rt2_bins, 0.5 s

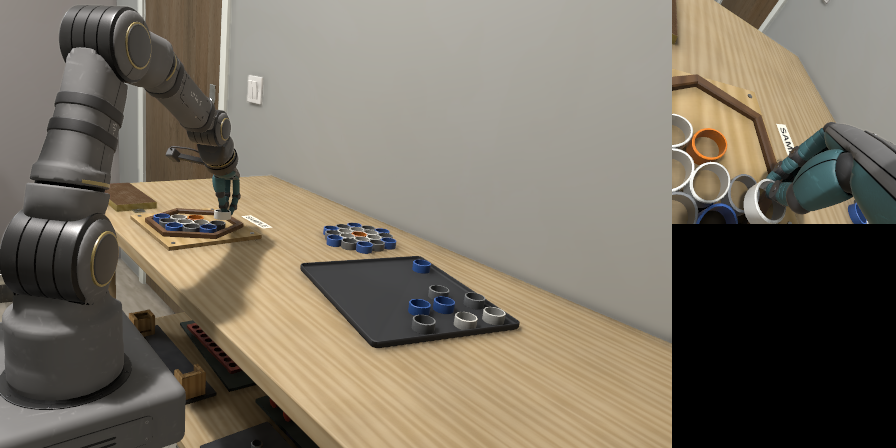R 441 344 54, 3 4 -100, 79 61 5, 0, tips 12 34 104, 17 43 106, 3 43 105. Base. Camera -71 -665 374, 60 75 -28, 79 -60 10

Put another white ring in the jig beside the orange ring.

0 127 156 124 129 128 148 255 128 128 128 128 128 128 128 128 128 128 128 128
